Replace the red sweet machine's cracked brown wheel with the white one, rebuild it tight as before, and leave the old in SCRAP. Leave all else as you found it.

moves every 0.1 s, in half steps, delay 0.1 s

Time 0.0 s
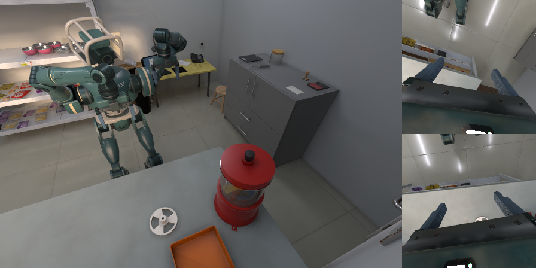C542 R413626408500600500586500550110e342586427 L456612483501600500586499551110e465583552

hold
R500496500 L500498500
R500490500e500490500 L500490500e500490500
R500480500e500478500 L500478500e500478500
R500470500e500468500 L500470500e500468500
R500462500e500462500 L500462500e500462500
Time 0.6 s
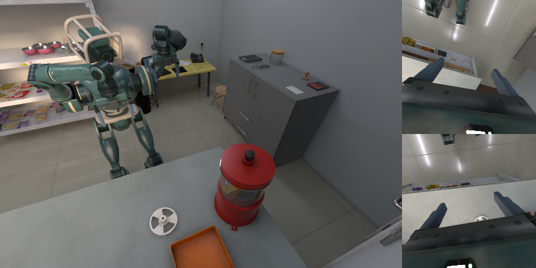C542 R413623408500600500586500550110e342583427 L456608483500600500586499551110e465581552

R500454500e500458502 L500454500e500458498
R500448500e502458502 L500450500e498456498
R500452500e502460502 L500452500e498456498
R500458500e500460500 L500458500e498458500
R500464500e498460500 L500462500e500460500
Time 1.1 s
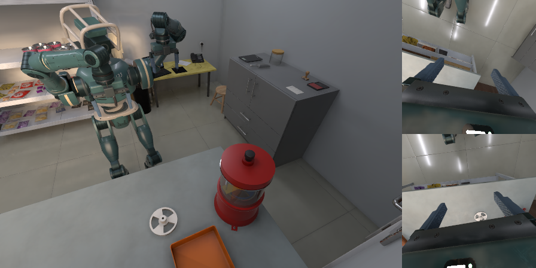C542 R413610408500600500586500550110e342572428 L456596483500600500586499551110e464569552

R500462500e500460500 L500462500e500462500
R500462500e500460500 L500462500e502462500
R500460500e500460500 L500462500e500460500
R500460500e500460498 L500462500e500460500
R500460500e500460500 L500460500e500460500
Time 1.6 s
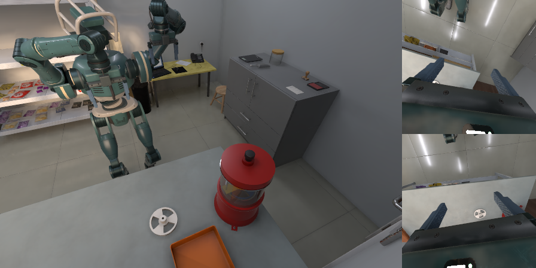C542 R413599408500600500586500550110e342561428 L456585483500600500586499551110e464558552

R500460500e500460500 L500458500e500460500
R500460500e500460500 L500460500e500460500
R500462500e500460500 L500462500e500460500
R500460500e500460500 L500460500e500460500
R500460500e500462500 L500462500e500460500
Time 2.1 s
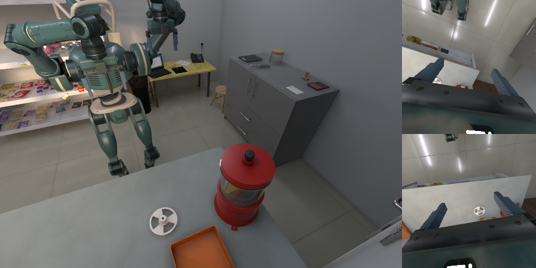C542 R413588408500600500586500550110e342550428 L456574483500600500586499551110e464547552

R500462500e500462500 L500462500e500462500
R500464500e500462500 L500462500e500462500
R500462500e500462500 L500462500e500462500
R500462500e500462500 L500464500e500462500
R500462500e500462500 L500462500e500462500
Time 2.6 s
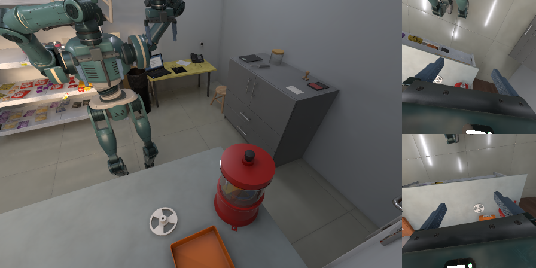C542 R413577408500600500586500550110e342539428 L456563483500600500586499551110e464536552

R500466500e500462498 L500466500e502464502
R500474500e497462496 L500474500e505466503
R500486500e497474496 L500484500e504478501
R500494500 Le502492502
hold
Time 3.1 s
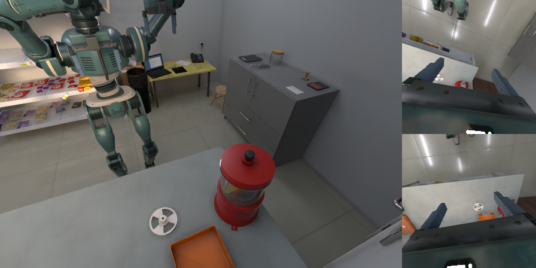C542 R413570408500600500586500550110e342529427 L456556483501600500586499551110e465527552

hold
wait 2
B502502501
R500500500 B506506503
B510510504
B514513506
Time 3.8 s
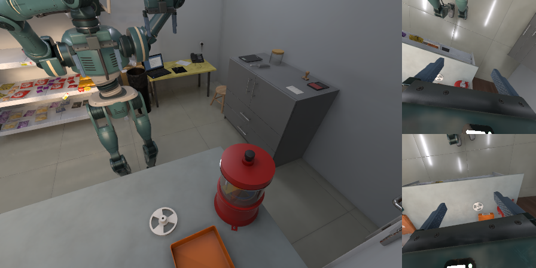C542 R414570408501600500586499551110e343529427 L457556483501600500586499551110e466527552

B517517508
B520521510
B523524511
B527526512
B529529513
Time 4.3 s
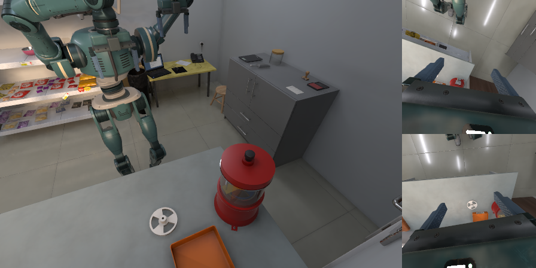C542 R432570407501600500585499553110e360529423 L472556483501600500584499554110e479527552

B532532514
B534534515
B535535516
B536537517
B537538518
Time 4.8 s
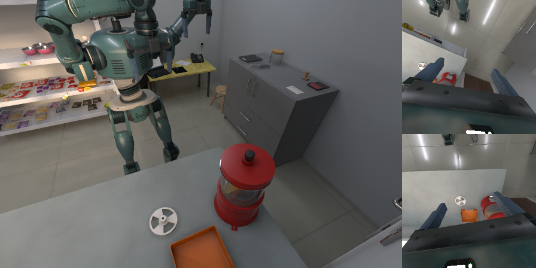C542 R462570405500600500582500558110e390529417 L498556483500600500581499559110e501527553

B538538518
B538538518
B538538517
B537538517
B536537517
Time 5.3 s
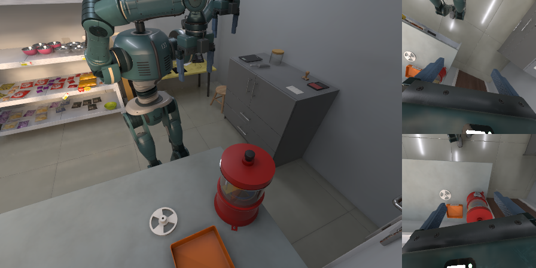C542 R499570405500600500577500563110e426529413 L529556486500600500577499564110e527527556

B535536517
B534534515
B532532514
B529530514
B526527513
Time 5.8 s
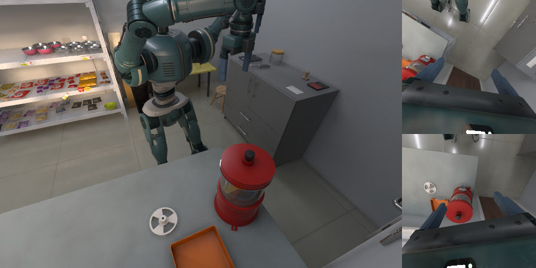C542 R532570408500600500573500568110e458529411 L558556490500600500573499569110e551527560

B524524511
B521520509
B518517508
B514514507
B510510505
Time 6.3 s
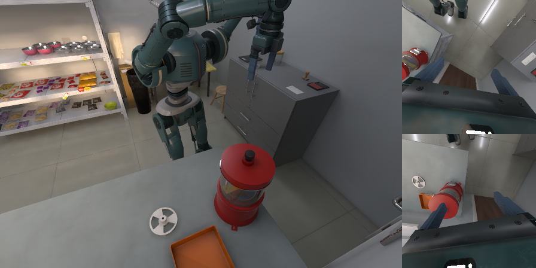C542 R554570411500600500570500571110e480529411 L576556494500600500570500572110e566527564

B506506503
B503503501
hold
hold
hold
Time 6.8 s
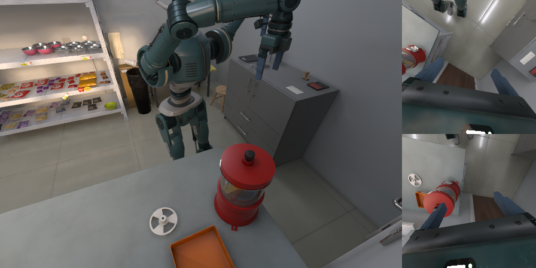C542 R559570412500600500570500572110e485529411 L580556495500600500569499572110e570527565

hold
hold
hold
R503502504502502500500
R505502507504506497500
R507504509506510497500
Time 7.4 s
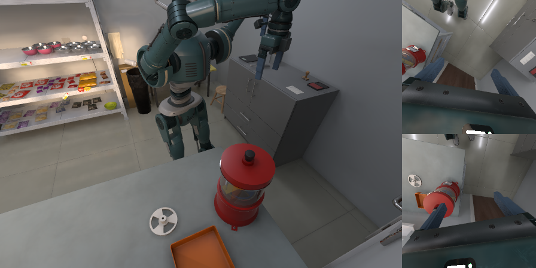C542 R559570413501600501571499571110e485530411 L580556495500600500569499572110e570527565

R508504513507512495500
R511506517509516495500
R513506520511520494500
R518506524513522494500
R518506528517526493500
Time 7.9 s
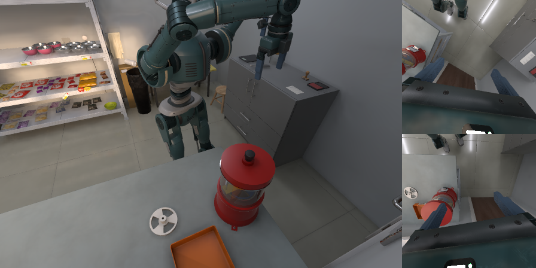C542 R562572417506599509580490559110e485530410 L580556495500600500569499572110e570527565

R519506529521530495500
R521504531523532494500
R524502537526536496500
R525502541528540498500
R526498540530542499500
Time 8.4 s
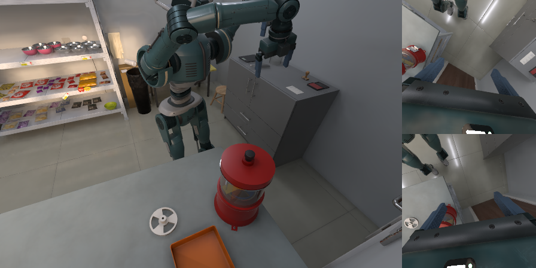C542 R568573426516595527593476527110e485532408 L580556495500600500569499572110e570527565

R526494540535544501500
R527492542539548504500
R527488544542550508500
R529484544546550511500
R529480542551552514500
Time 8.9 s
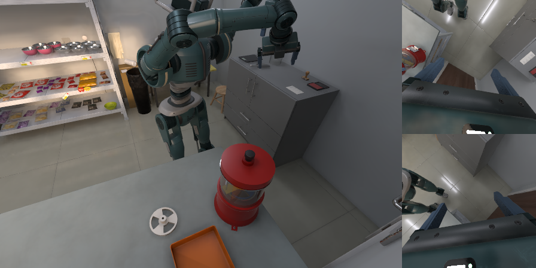C542 R576570438530582549595481475110e485534406 L580556495500600500569499572110e570527565

R528476540554554520500
R530472538556554524500
R532470534561554527500
R531468528564554533500
R530464522568554536500
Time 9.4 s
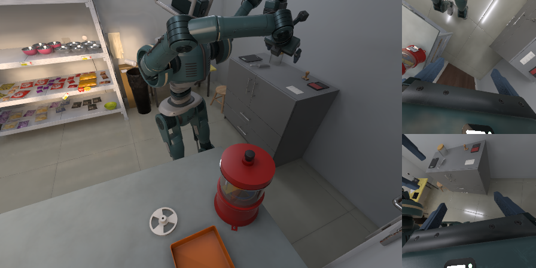C542 R584563448544558568569527433110e485537403 L580556495500600500569499572110e570527565

R531460517573552539500
R534458509577550543500
R536456500582550544500e498518484
R539452488586550545500e497520482
R542450473594550546500
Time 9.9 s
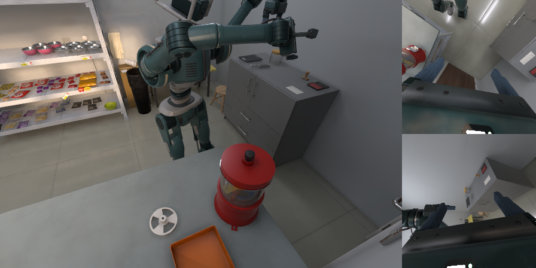C542 R593552451563526573513589457110e485540400 L580556495500600500569499572110e570527565

R544452457600550545500
R546456434608552546500
R547466412615556547500
R542484392614558545500
R532504380612558541500
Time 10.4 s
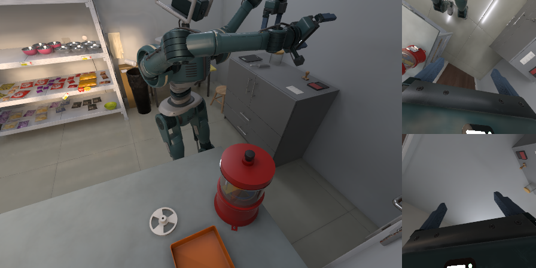C542 R606540433590498544474577558110e483544396 L580556495500600500569499572110e570527565

R519524374607560538500
R506540372601560535500e489516483
R492556372596560532500e490512487
R478564374596562530500e490512487
R463572380591564526500e492514487
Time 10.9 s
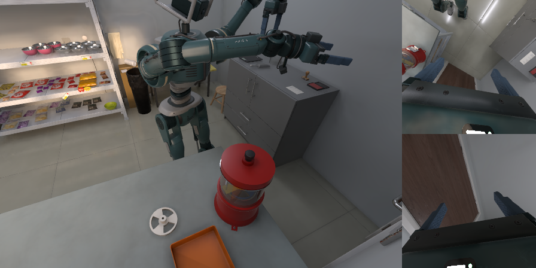C542 R608551399598515491511486598110e481548392 L580556495500600500569499572110e570527565

R452576386587566525500e492514489
R441578392584570521500
R432578403580570518500
R424576417573570517500
R418570426570570518500
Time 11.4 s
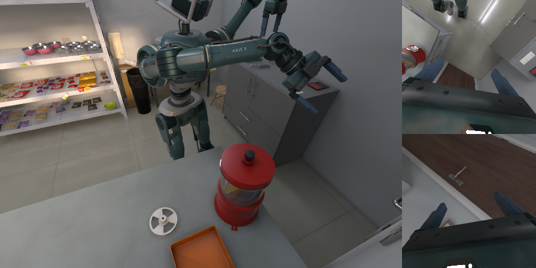C542 R592572369574555462567434535110e478553388 L580556495500600500569499572110e570527565

R416566438563570517500
R416562452557568515500
R418554466551564514500
R419548474547560515500
R425540483543556516500
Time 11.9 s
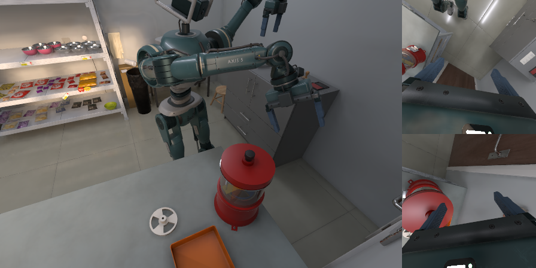C542 R569589356538586465571449452110e476557385 L580556495500600500569499572110e570527565

R430534491539552516500
R437528498533546517500
R443522501529542516500e499516494
R448518504526536514500
R454514505522532513500
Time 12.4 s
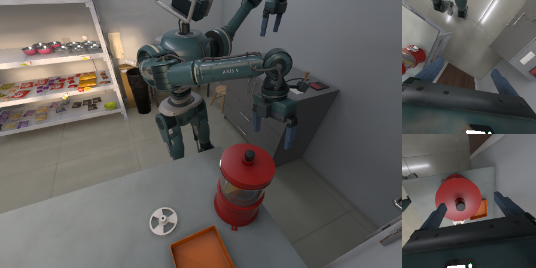C542 R551597354513598485544481412110e475560383 L580556495500600500569499572110e570527565

R462510506518526511500
R468508505516522512500
R476506504512516510500
R482504503507512507500
R488502502505508503500
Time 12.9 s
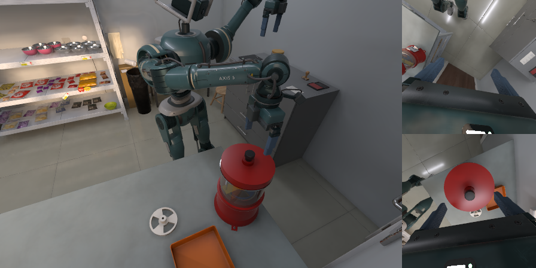C542 R543599355501600499525498403110e474562383 L580556495500600500569499572110e570527565

hold
hold
R500504500
R497526496500502500500
R495552493500506500500
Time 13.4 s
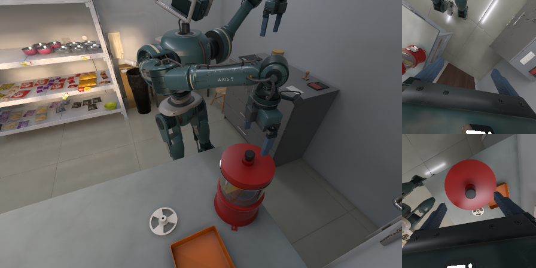C542 R541600356500600500522500403110e474562382 L580556495500600500569499572110e570527565

R495566493
R495564497500502500500
R498548498500502500500
R500530500
R500516500
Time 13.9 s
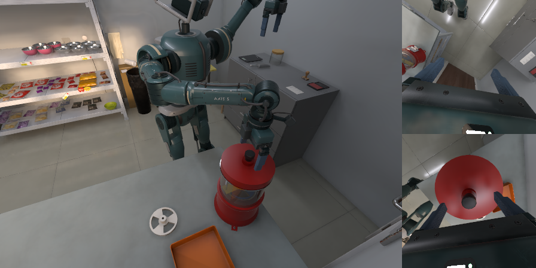C542 R540615354500600500519500402110e471570379 L580556495500600500569499572110e570527565

hold
hold
R500500500500500500460
R500500500500500500460
R500500500500500500460
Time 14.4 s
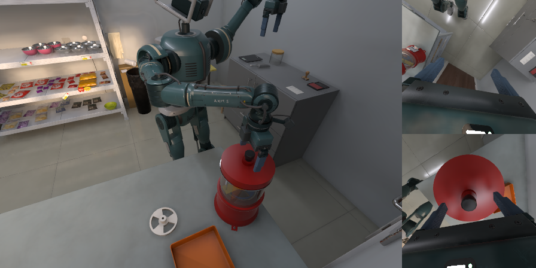C542 R540617354500600500519500402103e470571379 L580556495500600500569499572110e570527565

R500500500500500500460
R500500500500500500460
R500500500500500500460
R500500502500500500460
R500500502500500500460
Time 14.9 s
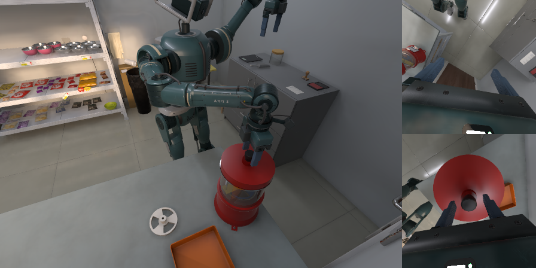C542 R540617354500600500519500402058e470571379 L580556495500600500569499572110e570527565

R500498500500500500460
R500498498500500500460
R500500500500500500465
hold
R500500500500498500500
R500500500500494500500
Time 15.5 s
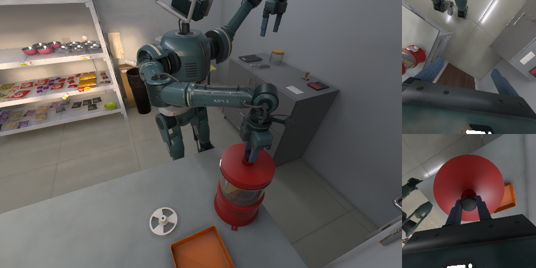C542 R540617354500600500519500402032e470571379 L580556495500600500569499572110e570527565

R500500500500490500500
hold
R500500500500496500500
hold
hold
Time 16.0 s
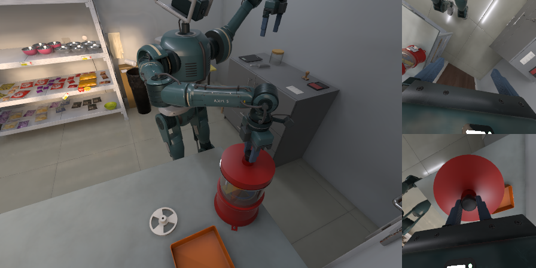C542 R540617354500600500524500403032e470571379 L580556495500600500569499572110e570527565

R500500500500454500500
R500500500500408500500
R500500500500392500500e502500500
R500500500500390500500
R500500500500390500500
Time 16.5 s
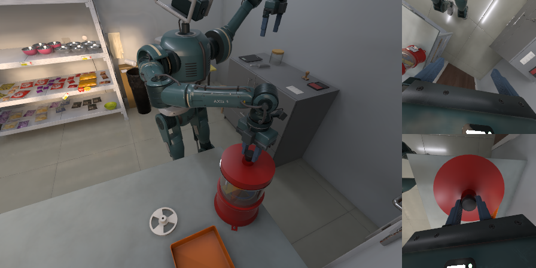C542 R540617354500600500571500430032e470571379 L580556495500600500569499572110e570527565

R500500500500390500500e502498500
R500500500500392500500
R500500500500392500500
R500500500500390500500
R500500500500390500500e502498500
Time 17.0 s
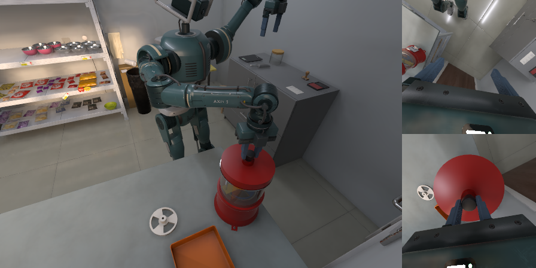C542 R540617354500600500597500525032e470572379 L580556495500600500569499572110e570527565

R500500500500392500500
R500500500500390500500
R500500500498392500500
R500500500498392500500e500498500
R500500500500392500500
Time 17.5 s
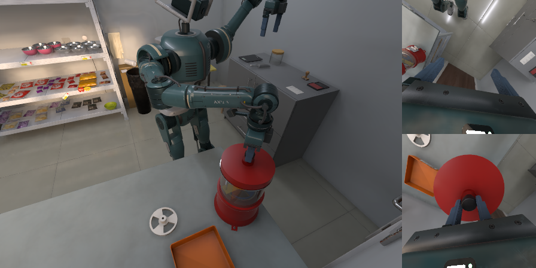C542 R540616354500600500528500596032e470573379 L580556495500600500569499572110e570527565

R500500500500390500500
R500500500500390500500e500500500
R500500500500390500500
R500500500500392500500
R500500500500392500500e502500500
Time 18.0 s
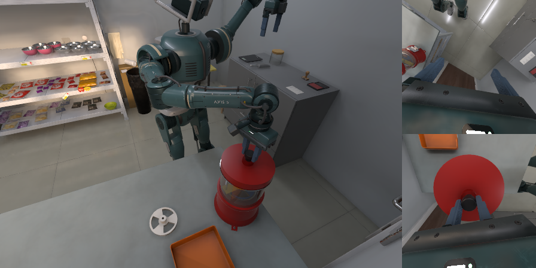C542 R540616354500600500431500573032e471573379 L580556495500600500569499572110e570527565

R500500500500390500500
R500500502500390500500
R500500502500392500500e498498500
R500500500500392500500
R500500500500390500500
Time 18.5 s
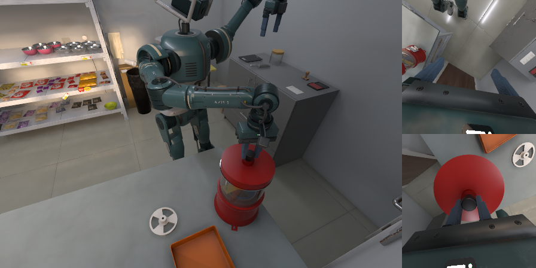C542 R540616354500600500402500479032e471573379 L580556495500600500569499572110e570527565

R500500500500398500500
R500500500500436500500
R500500500500478500500
Re498494500
hold
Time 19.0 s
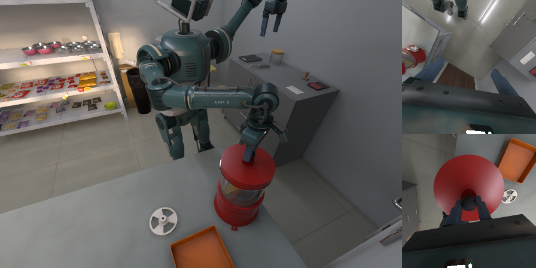C542 R540616354500600500439500421032e471573379 L580556495500600500569499572110e570527565

hold
R500500500500500500510
hold
hold
hold
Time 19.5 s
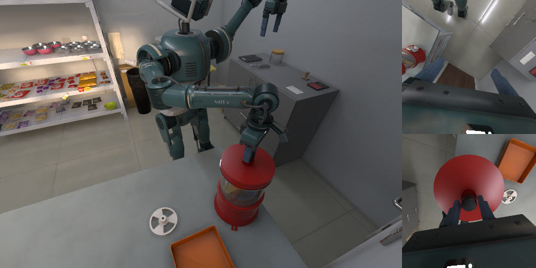C542 R540616354500600500439500420042e471573379 L580556495500600500569499572110e570527565

R500500500500508500500
R500500500500546500500
R500500500500586500500
R500500500500602500500e500494502
R500500500500604500500
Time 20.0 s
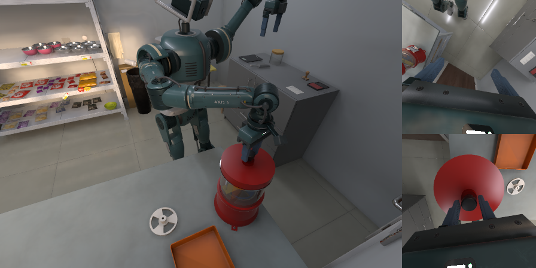C542 R540616354500600500416500445042e471573379 L580556495500600500569499572110e570527565

R500498500500606500500
R500500502500606500500
R500502500500606500500
R500500500500606500500e498494500
R500500500500606500500
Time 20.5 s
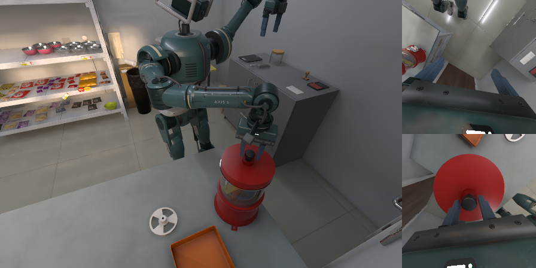C542 R540616354500600500409500541042e471573379 L580556495500600500569499572110e570528565

R500500500500606500500
R500500500500606500500
R500500500500606500500e498496500
R500500500500606500500
R500500500500604500500
